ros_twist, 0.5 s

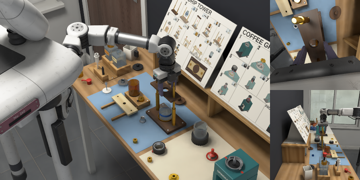R 725 -147 180, 0 0 -100, 94 -34 0, 53. Camera -439 -973 1329, 59 51 -62, 62 -78 -5

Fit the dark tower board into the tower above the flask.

twist: {linear: {x: 0.001, y: 0.001, z: -0.094}, angular: {x: 0.00, y: 0.00, z: 0.00}}
gripper: {position: 0.043}
